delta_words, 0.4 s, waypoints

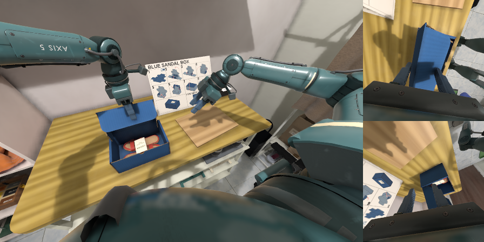R 52 323 411, -58 82 -1, 4 2 -100, 44. L -192 302 357, 4 100 1, 40 0 -92, 59. Base. Head -25 45. Camera 523, 0 71 71, 100 0 0

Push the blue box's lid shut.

R away 1 L right 18 down 44 near 39 tipnear 1 tipleft 2 close 3 B500500500
